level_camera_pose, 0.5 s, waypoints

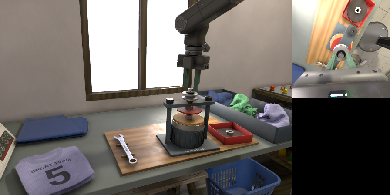R 175 170 754, 0 100 0, 76 0 -65, 31. Base. Camera 423, 0 28 96, 100 -2 0
R544543438500600500576500435031 B500500500

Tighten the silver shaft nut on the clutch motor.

R544542439500600500600500495000
